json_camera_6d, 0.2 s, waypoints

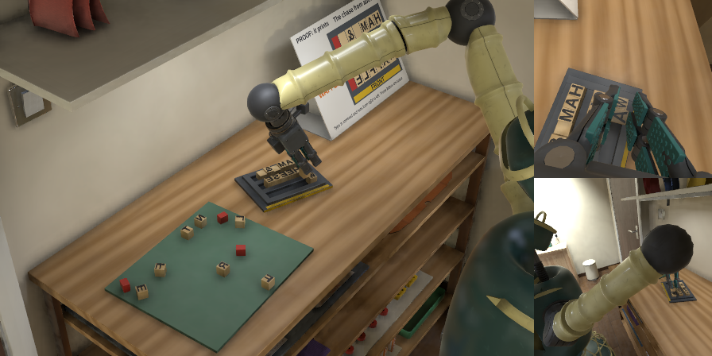R 98 -43 1842, 43 54 72, 51 52 -69, 21. Base. Camera 1150, 0 -80 -60
{"arm": {"position": [0.098, -0.043, 1.842], "rotation": [0.748, -0.662, 0.052, 0.508, 0.519, -0.687], "gripper": 0.021}, "base": [0.000, 0.000, 0.000]}

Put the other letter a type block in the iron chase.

{"arm": {"position": [0.098, -0.022, 1.858], "rotation": [0.748, -0.661, 0.052, 0.507, 0.520, -0.688], "gripper": 0.014}, "base": [0.000, 0.000, 0.000]}
